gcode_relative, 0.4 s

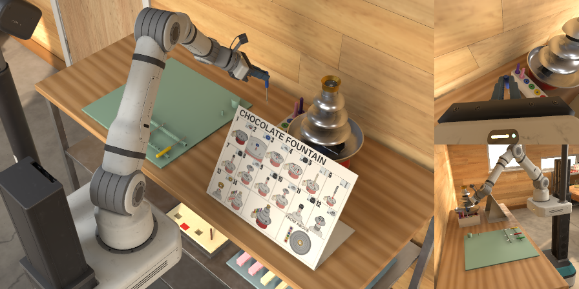R 734 115 218, 69 -46 -57, -52 -85 6, 11. Base. Camera -453 -906 1384, 50 53 -68, 71 -71 -3

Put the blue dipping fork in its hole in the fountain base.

G91 G1 X5.5 Y-84.0 Z-5.6 A2.4 B-1.8 C-9.5 S0.0
